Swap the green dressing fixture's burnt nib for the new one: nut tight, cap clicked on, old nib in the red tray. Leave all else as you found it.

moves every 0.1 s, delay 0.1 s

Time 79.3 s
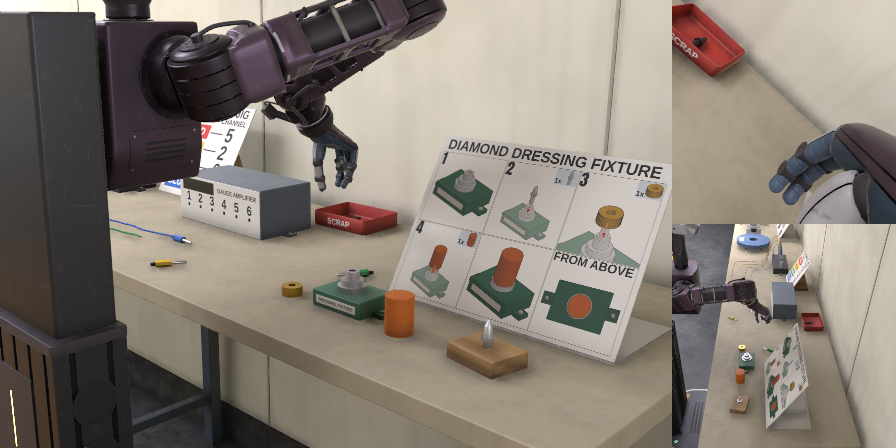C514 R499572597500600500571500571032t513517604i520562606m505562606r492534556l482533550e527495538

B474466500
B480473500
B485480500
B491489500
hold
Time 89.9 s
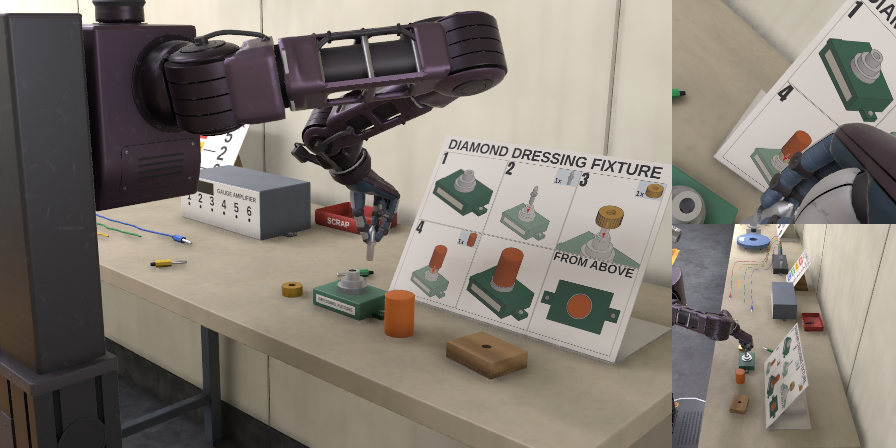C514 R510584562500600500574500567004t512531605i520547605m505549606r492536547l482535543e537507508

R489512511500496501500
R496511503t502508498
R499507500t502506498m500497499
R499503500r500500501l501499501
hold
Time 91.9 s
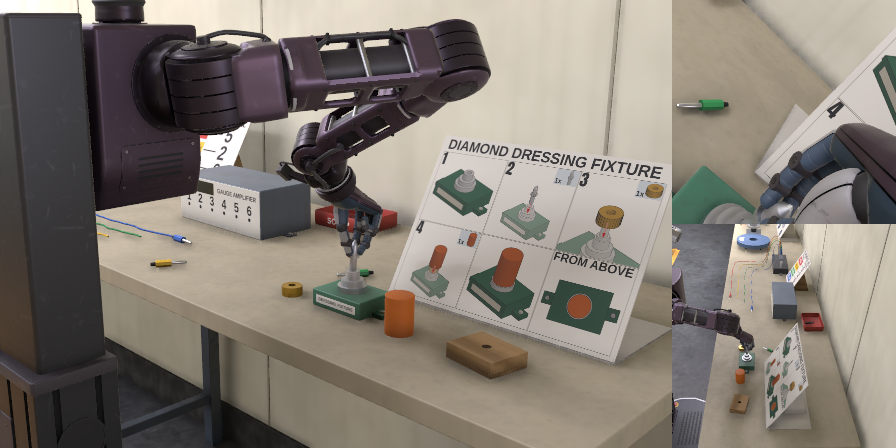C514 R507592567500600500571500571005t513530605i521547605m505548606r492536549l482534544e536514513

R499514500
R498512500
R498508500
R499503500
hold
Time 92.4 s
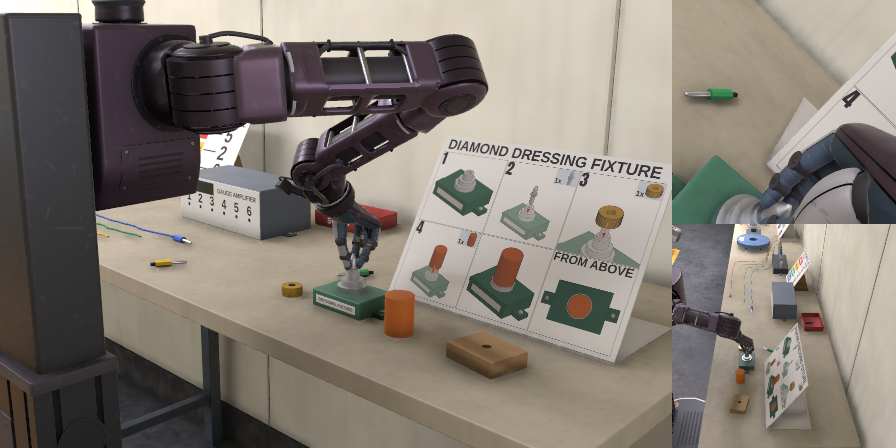C514 R507597567500600500571500571005t513531605i521547605m505548605r492536549l482534544e536518514

Rt502509497i498495498
Rt502508497
Rt501504499i499498499m500499500
Rt500499500i501500500m500499500
Rt500498500i501502500m500502500
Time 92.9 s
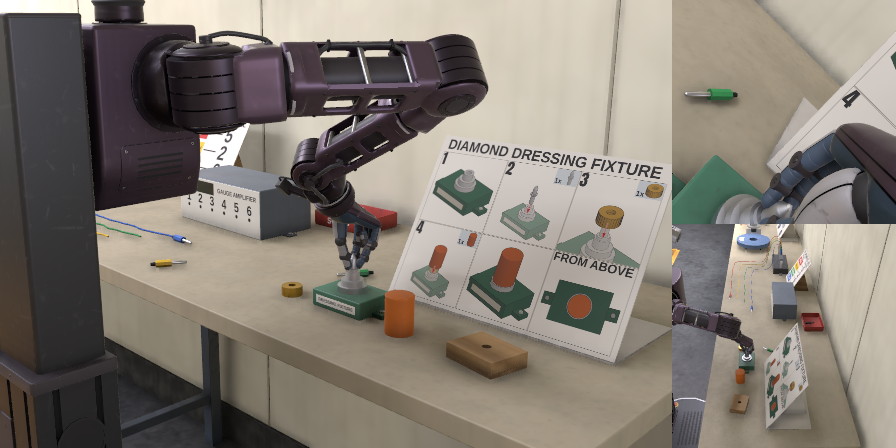C514 R507597566500600500571500571006t513530605i520548605m505548606r492536549l482534544e536518514

Rt500496500i500504500m500505500
Rt500490500i501510500m500512500r500500501l500500501
R499499501t500479499i500522500m500524499r500498503l500499503
Ri499519500
Rm500512500r500500502l500500503
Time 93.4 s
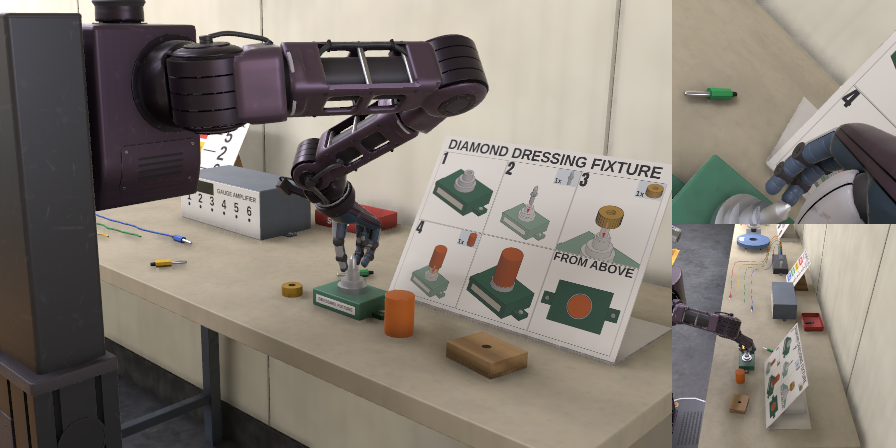C514 R507597567500600500571500571043t513512605i521567606m506569605r492534552l482533547e536518514

Rt500495500m500502500r500500502l500500502
hold
Rr500500502l500500501
Rr500500502l500500501
R499499500
R499497500
R498488500
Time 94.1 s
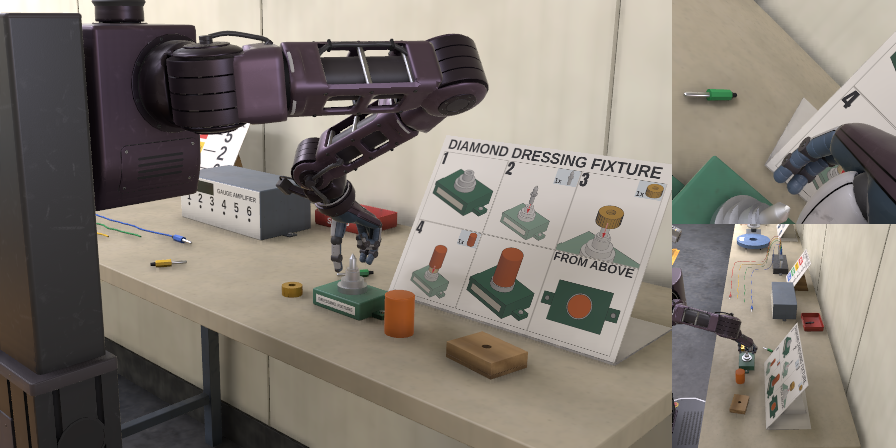C514 R507597567500600500571500571051t513507605i520571605m505571605r492534555l482533549e536518514

R498477500
R490474505500494500500
R476480514500485500500
R464489522500477500500
R460497525499473500500e487493527
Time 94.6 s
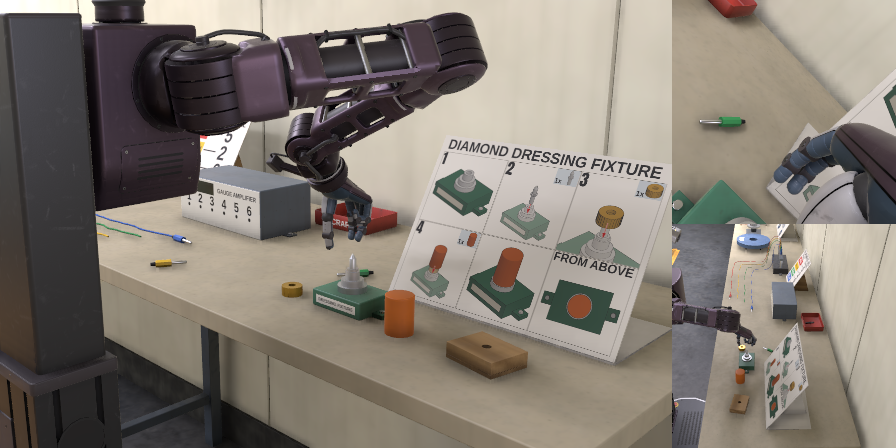C514 R499587571500600500556500583051t513507605i520571605m506571605r492534555l482533549e534510518

R459506525500473500500e486499529
R459513525500473500500
R466524520500477501500e489526522
R479537512500486501500e497541511
R491540505501494501500
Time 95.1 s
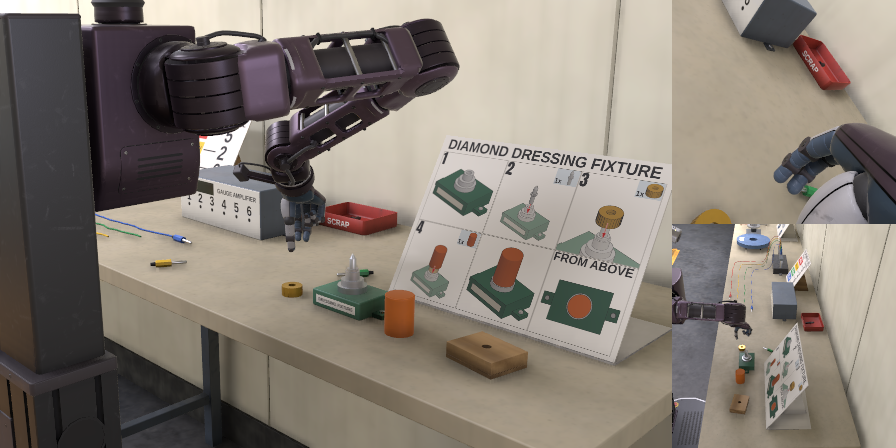C514 R482597582500600499519501598051t513507605i520571605m506571605r492534555l482533549e528518530

R497531501501498500500e500532499
R499518500e501522496
Re501513496
R499502500
R499500500
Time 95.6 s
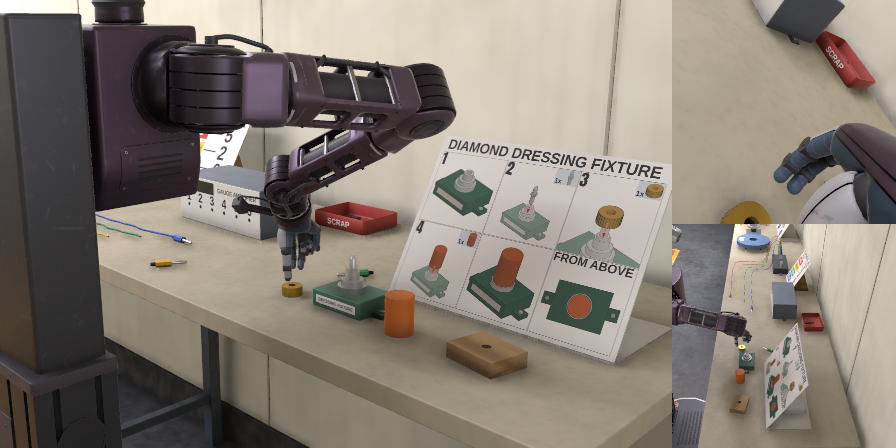C514 R481605583500600500517500598051t513507605i520571605m506571605r492534555l482533549e528528529

hold
hold
hold
R498505499t500503500i500499500m500499500
R498510499t500508500i500496500m500497500r500500498l501500499
R498515499t500502500i500499500m500499500r500499500l501499501
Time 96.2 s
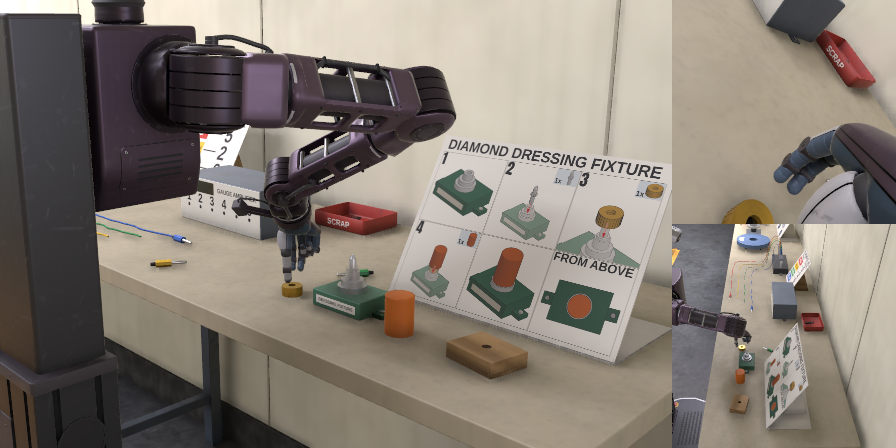C514 R481608582500600500517500598048t513510605i520570605m505570605r492534555l482533549e528530529

R499516500t500506500i500496500m500496500r500500499l501500500e499516497
R499515500t500498500i500499500m500499500r500500501l500500501e500520493
R499511500e500516494
R499506500i500501500e500508497
Re500503499
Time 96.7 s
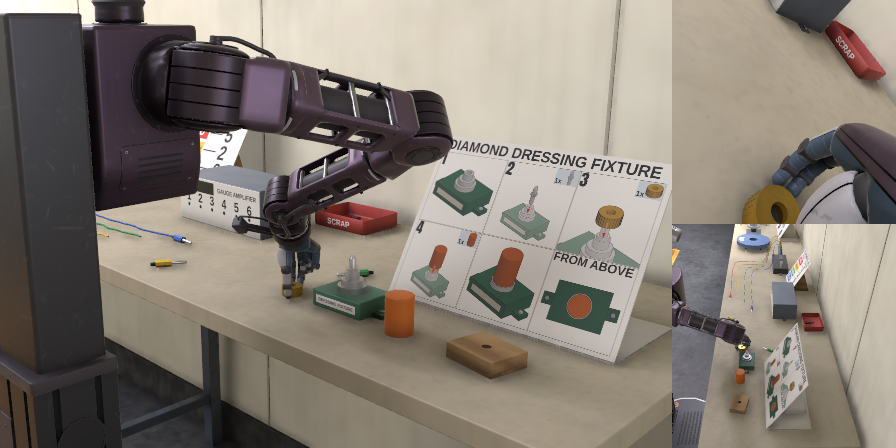C514 R481614582500600500517500598044t513511605i520567605m505568605r492534555l482533550e528537527

hold
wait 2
Rt500511500i500489500m500489500
R499500500t500505500i500498500m500498500
Ri500496500m500497500
Rt500504500i500495500m500495500
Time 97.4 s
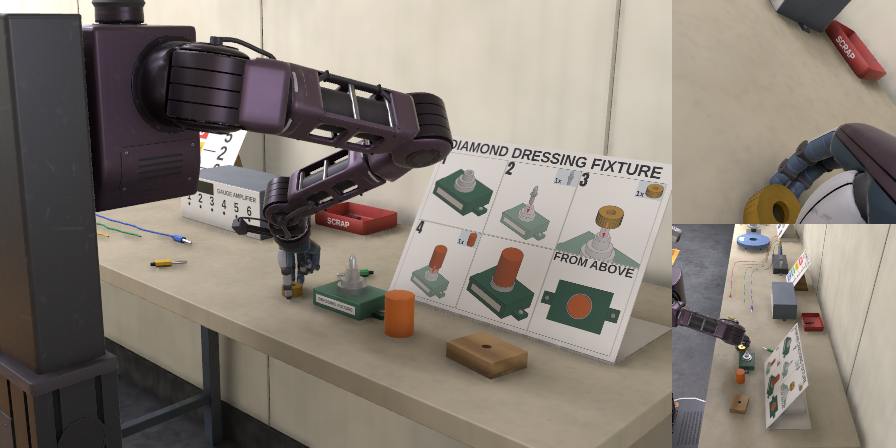C514 R481614582500600500517500598034t513516605i520563605m505563605r492534555l482533550e528538527

Ri500495500m500495500
Ri500495500m500495500
Rt500504499i500498499m500499499
Rt501510498i499495499m500497499r500500498l500500499
Rt501516496i499492498m500494498l500500498
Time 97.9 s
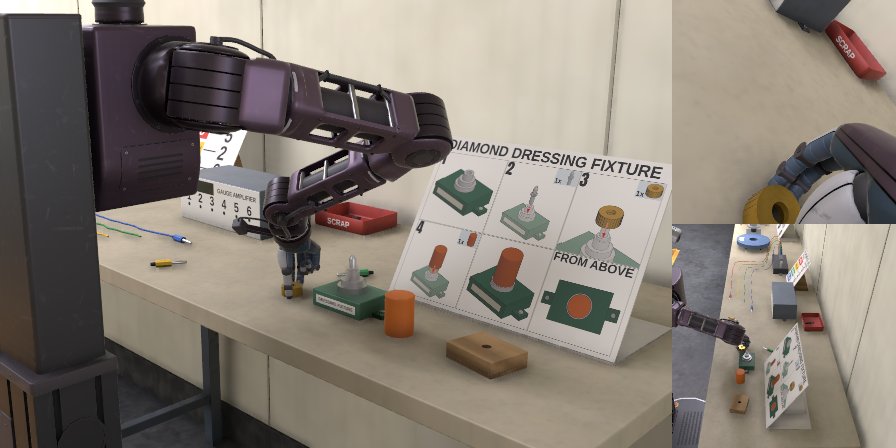C514 R481614582500600500517500598030t513518605i520561605m506560605r492534554l482533549e528538527

Rr500500497
Rt501516496i499491498m499493498l501500498
Rr500500498l501500498
Ri499490498r500500498
Rm500493498r500500498l500500498
hold
R499498500t502515496r500500498l500500498
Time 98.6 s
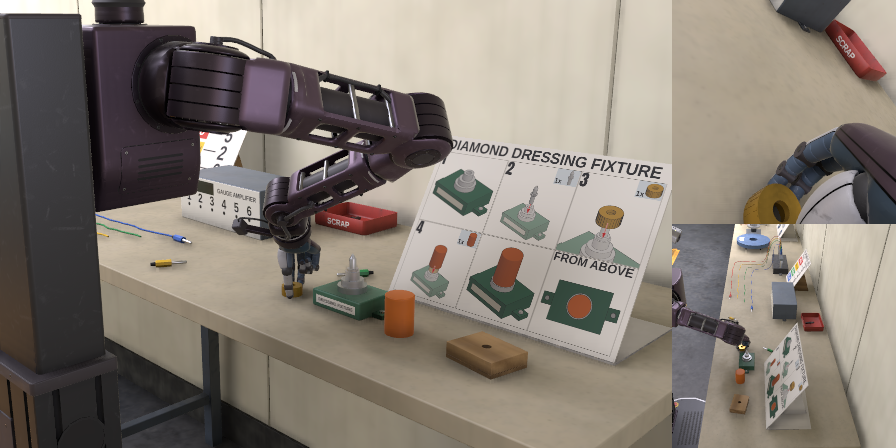C514 R481614582500600500517500598029t512519604i521560605m505560605r492534550l482533546e528538527

R499492500
R499483500
R499470500r500501498l500501499
R499460500
R501453499500499500500
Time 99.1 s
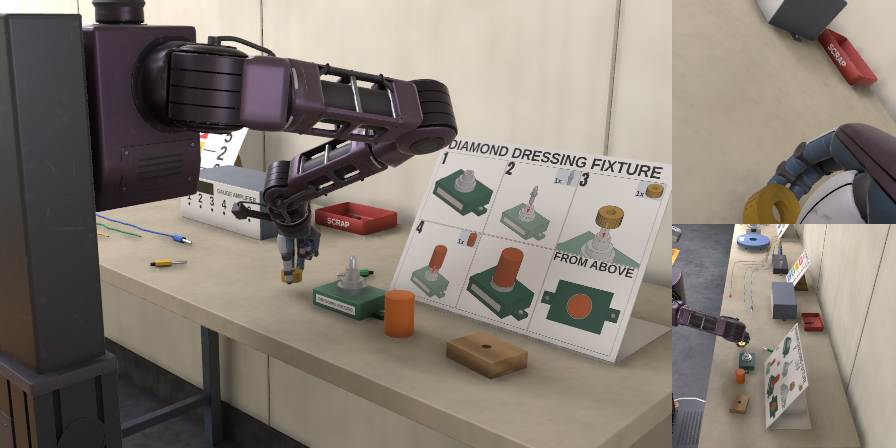C514 R481603582500600501518499598029t513518604i521560605m505559605r492534548l482534544e530530527

R504452497499497500500
R517461490499491500500
R529474482500485500500i498491498r499501499l500501499
R539487475500482500500e520482441
R541495473499480500500e516493439
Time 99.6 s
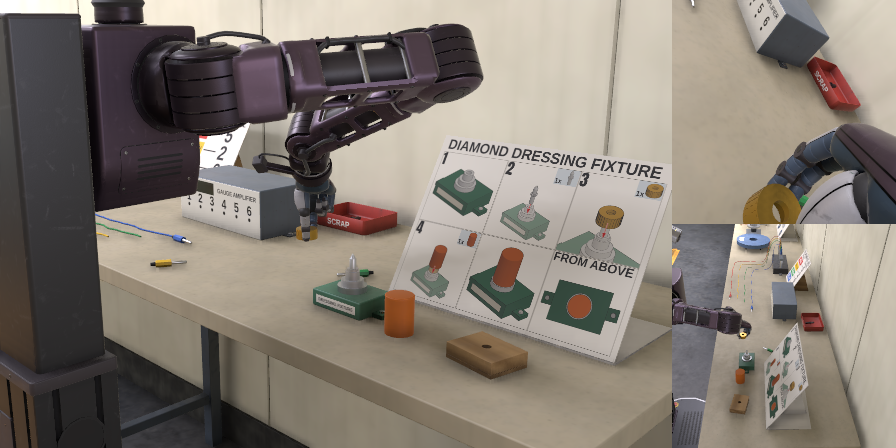C514 R492586575500600500499500600029t513518604i520560605m505559605r491535547l482535543e537513510

R539501475499480500500e510496447
R534503480500483500500e504490462
R521507488500489500500e501493481
R509510495500495500500
R502508499
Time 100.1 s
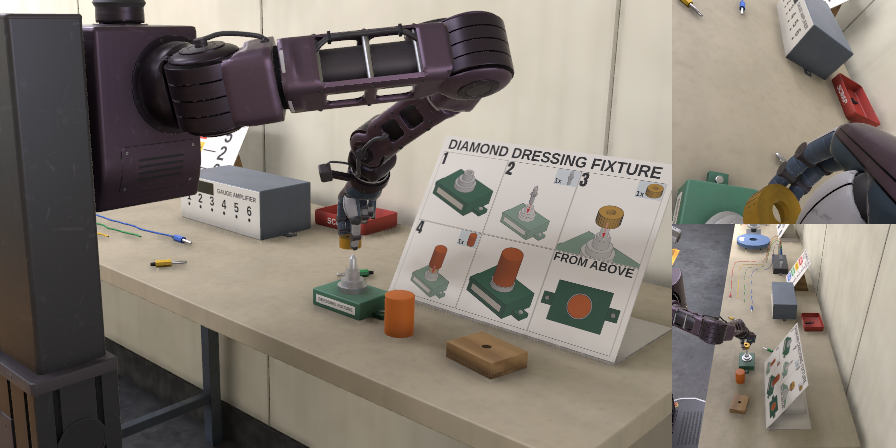C514 R506589567500600500475500597029t513518604i520560605m505559605r491535547l482535543e539511493

hold
hold
hold
hold
R499505500
R499510501
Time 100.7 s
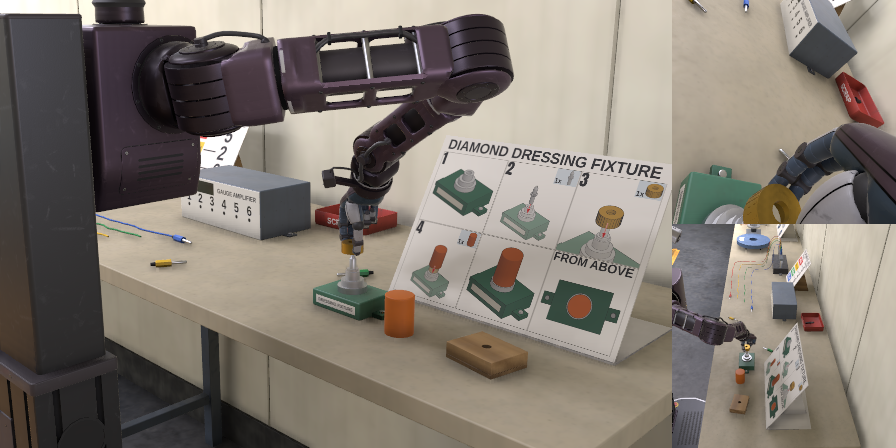C514 R507591566500600500475500597029t513518604i520560605m505559605r491535547l482535543e540512493

R499512501
R498512500
R498511500
R499511500
R499509500
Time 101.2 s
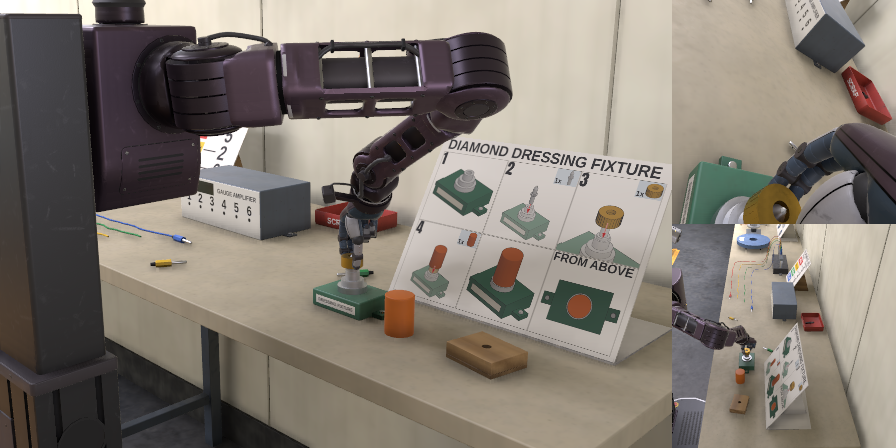C514 R507597567500600500475500597029t513518604i520560605m505559605r491535547l482535543e540518494

R499507500
hold
hold
hold
R498503499499518500500t502518496i499490498m500493498r500501500
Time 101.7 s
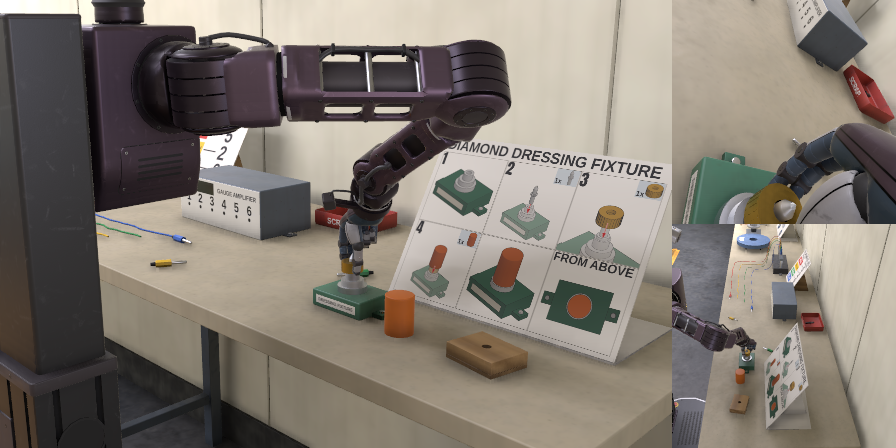C514 R507598567500600500475500597029t513518604i520560605m505559605r491535547l482535543e540519494

R498503499499538499500i499489498e499538488
R499500499500552499500t503519496m500492498
R499500499501556499500m500491497
R499500500501550500500e493522527
R497500500500542500500e495493543
